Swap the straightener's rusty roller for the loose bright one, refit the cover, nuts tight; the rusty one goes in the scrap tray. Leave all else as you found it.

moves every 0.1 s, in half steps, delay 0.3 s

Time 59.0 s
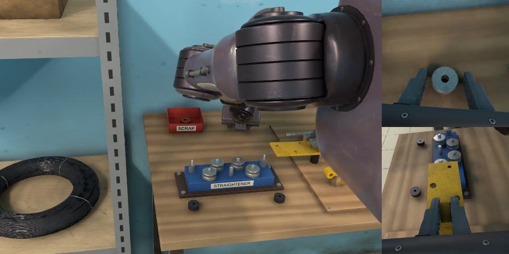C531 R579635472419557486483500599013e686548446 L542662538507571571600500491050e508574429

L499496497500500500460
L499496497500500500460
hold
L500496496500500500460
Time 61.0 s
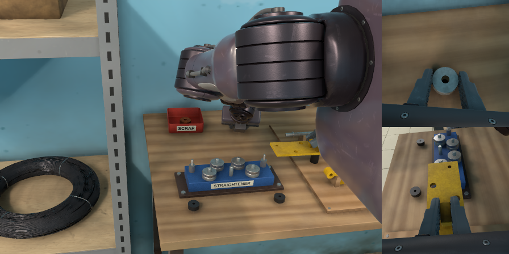C531 R579635472419557486483500599013e686548446 L542660537506571570600500491035e505572429

L486426417500492500500
L481456398500492500500
L478482384500492500500e433484453
L480498376500492500500
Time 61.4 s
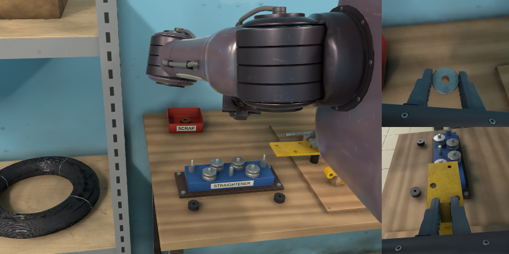C531 R579635472419557486483500599013e686548446 L540644527504570571600500495035e487563424

L478500375500492500500
L478500375500492500500
L479502373500492500500
L481506378501492498500
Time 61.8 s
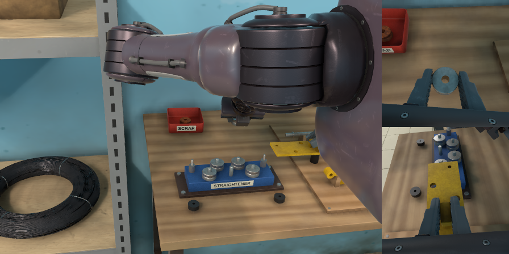C531 R579635472419557486483500599013e686548446 L536640502499570571600500501035e473560412

L482508390500492500500
L485510413500494500500
L488512436500496500500
L492510459500496500500
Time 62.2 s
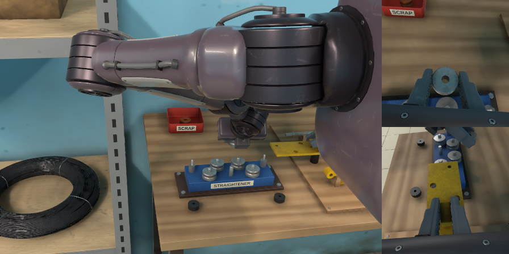C531 R578635472419557486483500599013e686548446 L532641476495570571600500507035e463559399

L496506474
hold
L501500494
hold
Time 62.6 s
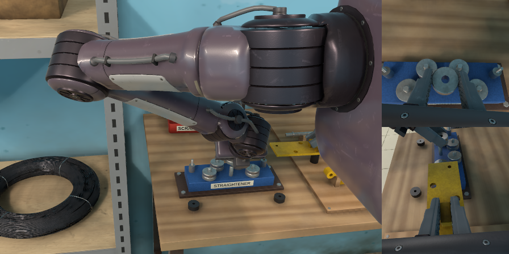C531 R578635472419557486483500599013e686548446 L529643464493570571599500510035e461558396

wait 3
L501498498
L503498499
hold
hold
